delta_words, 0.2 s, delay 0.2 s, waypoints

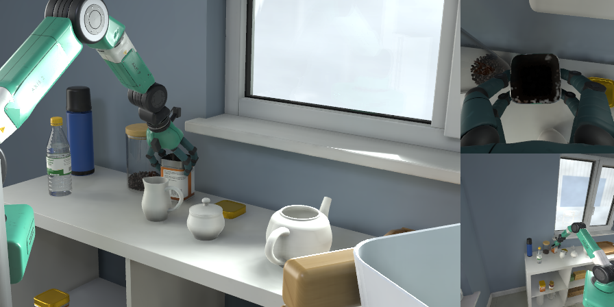R -137 508 1689, 23 84 48, 90 0 -44, 68, tips 19 -45 146, 18 40 147, -18 38 146, -18 -42 147. Camera 607, 0 27 96, 100 -2 0

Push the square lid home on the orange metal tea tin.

R left 12 down 2 near 20 tipaway 0 close 15t500509500i500484497m500485498r500520497
